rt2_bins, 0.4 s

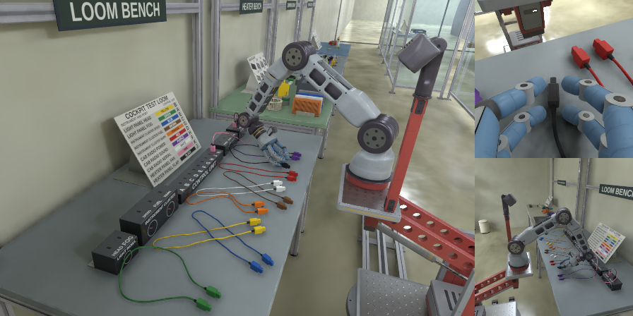R 636 -67 28, -76 30 -57, 37 93 0, 16, tips 18 -16 147, 18 16 147, -18 17 147, -18 -17 147. Base. Camera 420 1260 679, 28 -86 -44, -94 -33 4

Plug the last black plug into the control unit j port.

0 126 129 127 128 128 128 255 128 134 128 128 123 128 128 124 128 128 132 128 128 128 128
